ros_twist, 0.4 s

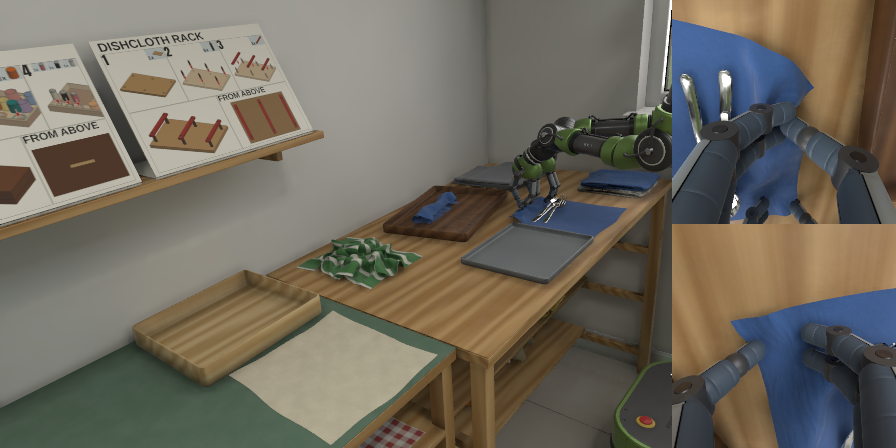R 584 -96 18, -1 0 -100, -100 0 1, 29, tips 0 -24 146, 12 22 146, -12 22 147. L 572 60 47, 13 1 -99, 99 0 13, 0, tips 0 6 145, 12 0 146, -12 -5 147. Base. Camera -188 1542 635, 70 -63 -35, -70 -71 -12

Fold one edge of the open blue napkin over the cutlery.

right_twist: {linear: {x: -0.009, y: 0.002, z: 0.000}, angular: {x: 0.00, y: 0.00, z: 0.00}}
right_gripper: {position: 0.014}
right_thumb: {thumb_x: 0.000, thumb_y: 0.013, thumb_z: 0.000}
right_index: {index_x: 0.000, index_y: -0.014, index_z: 0.000}
right_middle: {middle_x: 0.000, middle_y: -0.014, middle_z: 0.000}
left_twist: {linear: {x: 0.000, y: 0.000, z: 0.000}, angular: {x: 0.00, y: 0.00, z: 0.00}}
left_gripper: {position: 0.000}
left_thumb: {thumb_x: 0.000, thumb_y: 0.000, thumb_z: 0.000}
left_index: {index_x: 0.000, index_y: 0.000, index_z: 0.000}
left_middle: {middle_x: 0.000, middle_y: 0.000, middle_z: 0.000}
cmd_vel: {linear: {x: 0.000, y: 0.000}, angular: {z: 0.000}}
